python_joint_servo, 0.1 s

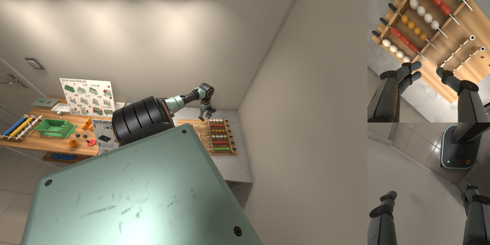R joints -34 6 136 -1 -104 -91, 224 -277 985, -3 -12 -99, -7 99 -12, 126, tips 0 -75 146, 12 74 147, -12 74 147. L joints 8 46 75 52 -85 4, 457 522 984, 8 -11 -99, -96 -26 -4, 29, tips 0 24 146, 12 -23 147, -12 -22 147. Torso joints 915. Base. Head 66 52. Camera 82 70 1669, 25 55 -79, 91 -41 0
right.servo_j([-0.598, 0.110, 2.372, -0.025, -1.807, -1.580])
right.gripper.move(0.126)
right.move_thumb(0.000, -0.075, 0.146)
right.move_index(0.012, 0.074, 0.147)
right.move_middle(-0.012, 0.074, 0.147)
left.servo_j([0.148, 0.802, 1.315, 0.910, -1.484, 0.074])
left.gripper.move(0.029)
left.move_thumb(0.000, 0.024, 0.146)
left.move_index(0.012, -0.023, 0.147)
left.move_middle(-0.012, -0.022, 0.147)
torso.move(0.915)
base.move(0.000, 0.000, 0.000)
head.move(1.149, 0.916)

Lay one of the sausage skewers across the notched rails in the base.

right.servo_j([-0.598, 0.111, 2.372, -0.024, -1.807, -1.579])
left.servo_j([0.196, 0.743, 1.310, 0.807, -1.497, 0.239])
head.move(1.146, 0.916)
